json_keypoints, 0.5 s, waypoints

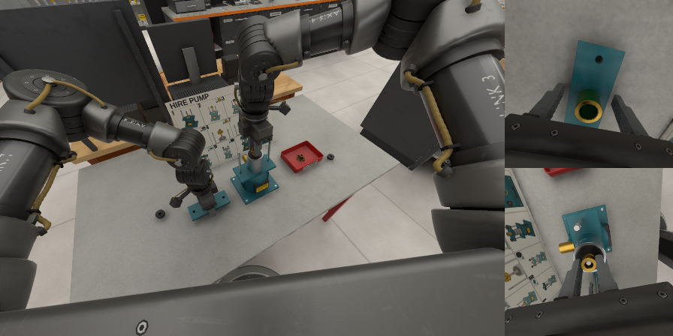R 501 -58 210, 0 0 -100, -92 -40 0, 23. L 414 122 26, 0 1 -100, 92 40 0, 77. Base. Head -6 53. Camera 124 -8 606, 60 -7 -79, -11 -99 0
{"right": {"points": [501.0, -57.7, 330.3, 520.6, -49.3, 210.3, 481.4, -66.4, 210.3]}, "left": {"points": [413.7, 121.4, 145.6, 458.4, 141.2, 25.8, 369.3, 102.7, 25.4]}, "base": [0.0, 0.0, 0.000], "head": [-0.111, 0.918]}

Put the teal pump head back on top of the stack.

{"right": {"points": [501.0, -57.7, 330.3, 515.6, -51.5, 210.3, 486.5, -64.2, 210.3]}, "left": {"points": [413.9, 121.2, 146.1, 444.8, 135.2, 26.2, 383.3, 108.4, 26.0]}}
